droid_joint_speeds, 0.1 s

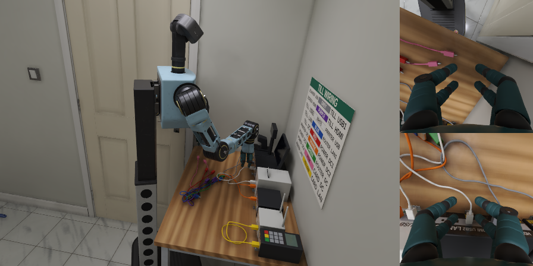R joints 24 -4 -37 78 11 -100 -37, 451 -17 76, 1 0 -100, 27 96 0, 30, tips 19 -24 131, 19 22 131, -19 24 131, -19 -24 131. L joints -31 31 -9 139 21 -100 -61, 244 235 98, 0 0 -100, 0 100 0, 31, tips 18 23 131, 19 -24 131, -19 -23 131, -19 23 131. Torso joints 870. Base. Camera -114 -1136 798, 22 88 -41, 97 -22 6

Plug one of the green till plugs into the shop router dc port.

[-0.45, 0.50, -0.38, 0.89, 0.14, -0.18, -0.58, 0.73, 0.000, 0.000, 0.000, 0.000, 0.000, 0.000, 0.000, 0.000, 0.000, 0.000, 0.000, 0.000, 0.01, 0.00, 0.00, -0.01, 0.01, 0.00, 0.00, 0.73, 0.000, 0.000, 0.000, 0.000, 0.000, 0.000, 0.000, 0.000, 0.000, 0.000, 0.000, 0.000, 0.000, 0.000, 0.000, 0.00]
